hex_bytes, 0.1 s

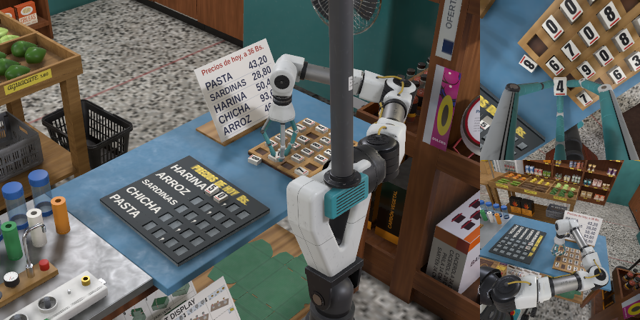R 139 1323 1934, 0 100 0, 90 0 -44, 29, tips 0 -20 199, 18 11 199, -18 11 200. Base. Camera 1383, 0 57 82, 100 -1 0

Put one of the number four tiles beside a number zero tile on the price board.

6AF81280380C818919EB6800800800800800800800800800800800800
